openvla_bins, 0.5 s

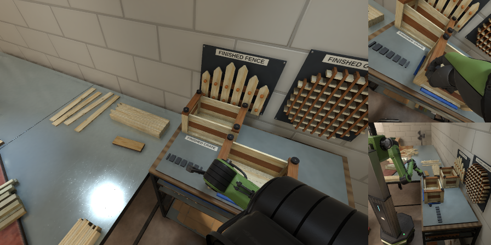R 106 224 664, -11 76 64, 46 -54 71, 0, tips 33 78 94, 28 99 125, 6 40 64, -10 38 58. Base. Head -35 47. Camera 1686, 0 -68 -73

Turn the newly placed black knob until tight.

139 117 138 125 162 154 0 128 128 128 130 132 126 128 128 128 128 128 128 128 128 128 128 128
